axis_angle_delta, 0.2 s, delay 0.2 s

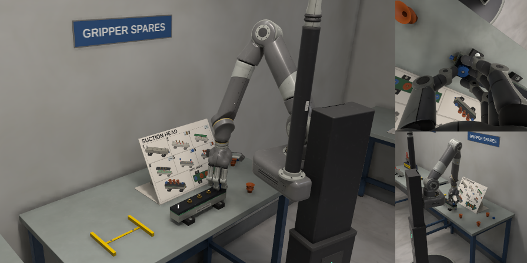R 342 184 941, 0 0 -100, -66 75 0, 21, tips 0 -19 174, 30 8 173, 0 26 178, -30 9 173. Base. Camera -959 1033 1799, 81 -45 -37, -48 -88 3

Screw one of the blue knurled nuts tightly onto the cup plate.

position: -0.2 0.3 0.1; rotation: 0.00 -0.01 -1.00 49.7; gripper: 0.7; thumb: 0.0 2.4 -1.1; index: 0.0 -0.3 -0.1; middle: 0.0 -2.1 -0.7; ring: 0.0 -0.3 0.0
